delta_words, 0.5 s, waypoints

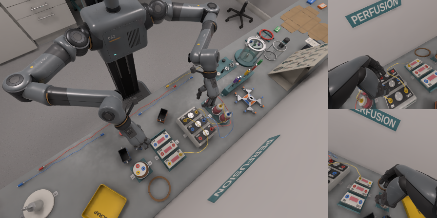R -49 704 165, 21 97 13, 55 -1 -84, 32, tips 17 23 124, 26 71 125, 6 71 124, -13 40 67. L 238 712 359, -22 97 -14, -56 -1 83, 32, tips 17 -23 124, 26 -71 125, 6 -71 124, -13 -40 66. Base. Camera 1780, 5 92 40, 100 -6 0

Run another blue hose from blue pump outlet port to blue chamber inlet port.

R left 2 tipaway 0 open 1t500499500i500501500m500500500r500500500 L left 2 up 1 tipaway 0 open 1t500500501i500500500m500500500r500500500 B478501437
